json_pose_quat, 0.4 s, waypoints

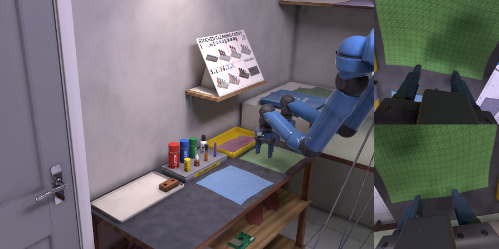R 518 -170 63, 0 0 -100, 100 0 0, 60. L 516 37 62, 0 0 -100, -100 -1 0, 60. Base. Camera -414 1703 938, 61 -71 -36, -76 -66 0
{"right": {"position": [0.518, -0.170, 0.063], "rotation": [0.000, -0.707, -0.707, -0.001], "gripper": 0.060}, "left": {"position": [0.516, 0.037, 0.062], "rotation": [0.001, 0.710, -0.704, 0.001], "gripper": 0.060}, "base": [0.000, 0.000, 0.000]}

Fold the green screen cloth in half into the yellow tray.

{"right": {"position": [0.518, -0.174, 0.015], "rotation": [0.000, -0.704, -0.710, -0.001]}, "left": {"position": [0.516, 0.034, 0.014], "rotation": [0.001, 0.713, -0.701, 0.000]}}
